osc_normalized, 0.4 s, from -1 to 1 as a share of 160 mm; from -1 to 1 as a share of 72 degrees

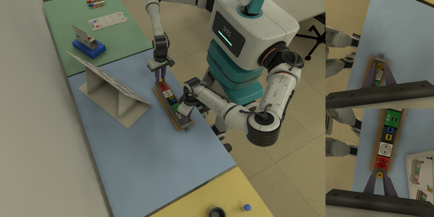R 384 -147 75, 0 0 -100, 99 13 0, 23. L 368 138 76, 1 0 -100, 86 51 0, 24. Base. Camera 675 532 947, -22 -48 -85, -91 40 1

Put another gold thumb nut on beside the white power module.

[0.000, 0.000, 0.000, -0.001, 0.001, -0.002, 0.47, 0.000, 0.001, 0.006, 0.000, 0.000, -0.006, 0.38, 0.000, 0.000, 0.000]
